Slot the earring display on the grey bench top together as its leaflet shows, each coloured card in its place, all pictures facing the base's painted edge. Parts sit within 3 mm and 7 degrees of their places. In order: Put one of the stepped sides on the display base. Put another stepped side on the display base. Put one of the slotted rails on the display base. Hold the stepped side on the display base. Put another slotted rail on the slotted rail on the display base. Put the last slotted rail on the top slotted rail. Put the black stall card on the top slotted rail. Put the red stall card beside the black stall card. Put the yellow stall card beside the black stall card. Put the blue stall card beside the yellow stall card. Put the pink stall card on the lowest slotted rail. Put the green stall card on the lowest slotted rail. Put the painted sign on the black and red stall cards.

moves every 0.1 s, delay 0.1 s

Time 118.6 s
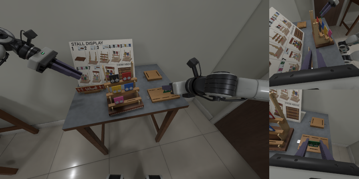C543 R544585346484567572597499523047e623532268 L427570351569570515521500402020e376549270 E501544

R447494488499498500500e462492539
R447493489499498500500e457492537
R448494488499498500500e456492533
R448496488499498500500e451494530
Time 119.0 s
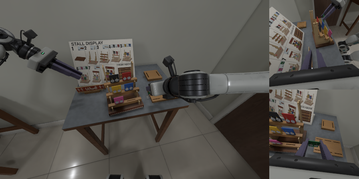C543 R520582341482568571597499525047e607528286 L427570351569570515521500402020e376549270 E501544

R449499488499498500500e452496525
R456506489499498500500
R466513491499498501500
R480515495
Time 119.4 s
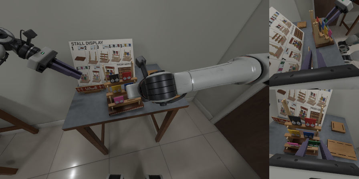C543 R499582335481570569596499528047e586526297 L427570351569570515521500402020e376549271 E501544

R492514498500499500500
R498509500
hold
hold
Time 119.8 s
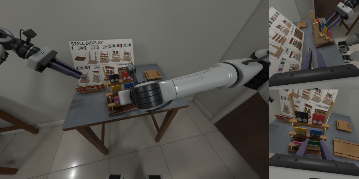C543 R493587334480570569596499529047e580529299 L427569351569570515521500402020e376549271 E501544

hold
R501500500
R501501499
R501503499
R501505500
